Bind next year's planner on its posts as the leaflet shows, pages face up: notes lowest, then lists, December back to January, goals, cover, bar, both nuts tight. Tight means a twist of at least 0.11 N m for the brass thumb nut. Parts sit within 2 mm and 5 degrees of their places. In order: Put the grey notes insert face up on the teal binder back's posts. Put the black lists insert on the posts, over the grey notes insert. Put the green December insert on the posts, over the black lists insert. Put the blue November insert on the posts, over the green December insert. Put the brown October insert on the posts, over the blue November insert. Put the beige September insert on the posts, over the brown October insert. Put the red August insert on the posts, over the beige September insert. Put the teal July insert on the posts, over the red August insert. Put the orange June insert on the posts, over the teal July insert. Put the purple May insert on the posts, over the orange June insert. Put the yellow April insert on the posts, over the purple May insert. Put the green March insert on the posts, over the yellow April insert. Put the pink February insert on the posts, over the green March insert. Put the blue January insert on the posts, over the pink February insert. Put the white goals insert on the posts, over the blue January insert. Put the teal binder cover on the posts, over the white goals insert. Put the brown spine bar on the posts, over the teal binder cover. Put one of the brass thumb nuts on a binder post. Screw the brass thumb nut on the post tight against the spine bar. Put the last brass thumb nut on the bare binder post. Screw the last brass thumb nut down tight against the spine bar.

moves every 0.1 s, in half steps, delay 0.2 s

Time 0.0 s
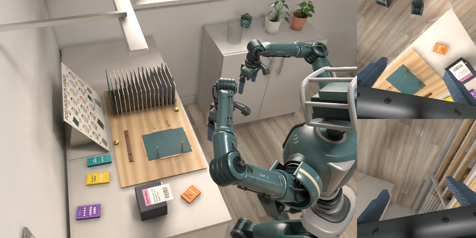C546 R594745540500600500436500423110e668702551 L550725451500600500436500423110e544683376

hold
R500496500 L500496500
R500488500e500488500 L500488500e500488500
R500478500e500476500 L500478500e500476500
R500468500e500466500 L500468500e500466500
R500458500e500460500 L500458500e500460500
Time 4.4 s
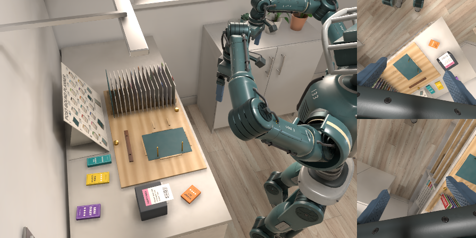C546 R589695545500600500443500418110e662652561 L552675452500600500443500418110e552633378

B506478526
B507476527
B508474529
B508473531
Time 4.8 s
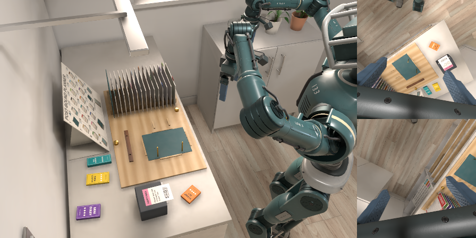C546 R584695549500600500449500414110e656652571 L554675454500600500449501414110e560633379

B508471533
B509470534
B509469536
B510468537
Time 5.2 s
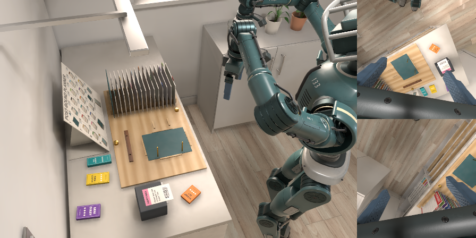C546 R578695554500600500458500409110e647652582 L557675456500600500457501410110e570633383

B510466539
B510465540
B511464541
B511463542
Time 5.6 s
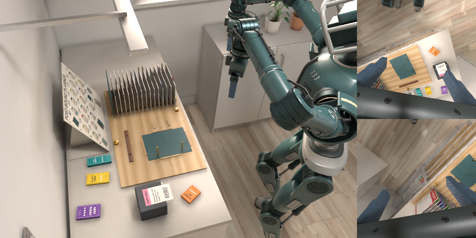C546 R569695558500600500468500405110e634652594 L559675459500600500468501405110e581633387

B511462543
B512462544
B512461545
B512460546
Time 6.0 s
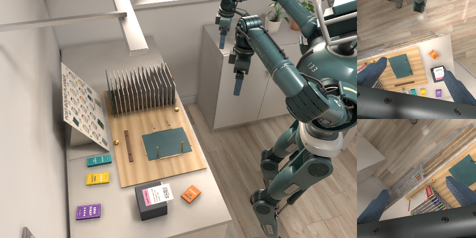C546 R559695563500600500480500402110e619652606 L562675463500600500480500402110e592633394

B512459546
B513459547
B513459547
B513459548
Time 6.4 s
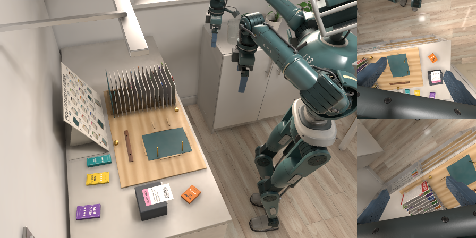C546 R548695566500600500494500400110e602652617 L564675467500600500494500400110e603633403

B513459548
B513458548
B512458547
B512458547
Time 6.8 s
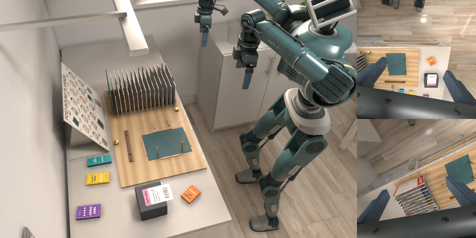C546 R536695567500600500508500400110e582652625 L566675472500600501508501400110e614633414

B513459548
B513459548
B513459547
B512459546
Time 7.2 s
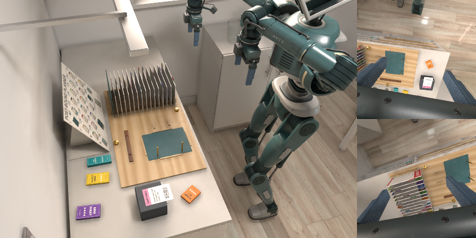C546 R524695566500600500522500402110e561652631 L567675476500600501522501402110e622633426

B512460546
B512461545
B512462544
B512462543
